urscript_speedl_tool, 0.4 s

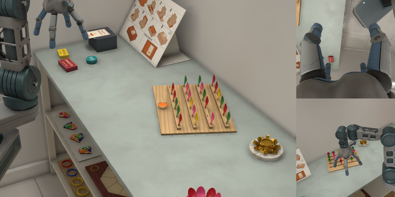R -310 740 1635, 0 100 0, -99 0 17, 160, tips 0 -93 158, 93 0 158, 0 93 158, -93 0 158. Base. Camera 1085, 1 53 85, 100 -1 0

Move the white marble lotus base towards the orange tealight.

speedl(in_tool([0.000, 0.000, 0.000, 0.00, 0.00, 0.00]), a=5)
rq_move(0)
set_thumb([0.000, 0.000, 0.000])
set_index([0.000, 0.000, 0.000])
set_middle([0.000, 0.000, 0.000])
set_ring([0.000, 0.000, 0.000])
set_base([0.118, -0.015, -0.653])
